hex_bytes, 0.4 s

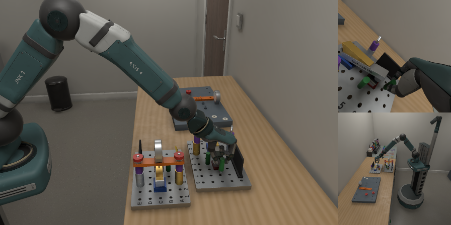R 155 519 664, 6 100 1, 100 -6 7, 2, tips 15 34 124, 16 60 125, 7 44 63. Base. Camera 596, -1 46 89, 100 2 0

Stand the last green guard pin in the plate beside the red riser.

7F87F0863800800800FFF800800800800800800800800800800800800
